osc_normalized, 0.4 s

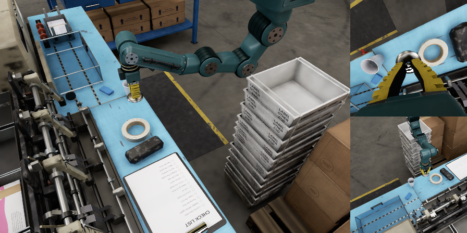R 484 -153 124, -1 -1 -100, 14 99 -1, 12. Camera 707 624 827, -32 -61 -73, -88 47 0

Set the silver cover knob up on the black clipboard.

[0.089, 0.584, -0.033, 0.003, -0.006, 0.215, 0.87]
